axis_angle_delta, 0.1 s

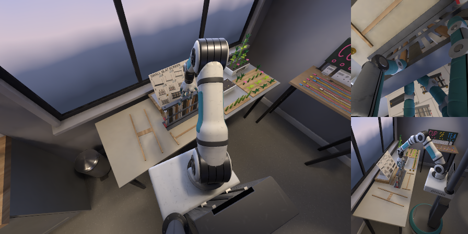R 602 -205 260, -2 0 -100, 99 16 -2, 25, tips 0 -22 147, 91 -30 145, 12 16 146, -12 16 146, -89 -29 145. Base. Camera 8 157 1015, 50 -22 -83, -41 -91 0

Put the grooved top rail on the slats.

position: 0.0 0.0 -0.2; gripper: 1.1; thumb: 0.0 2.2 -1.2; index: 0.0 0.0 0.0; middle: -0.2 -1.7 -0.8; ring: 0.2 -1.6 -0.8; little: -0.1 0.0 0.0
base: 0.0 0.0 0.0
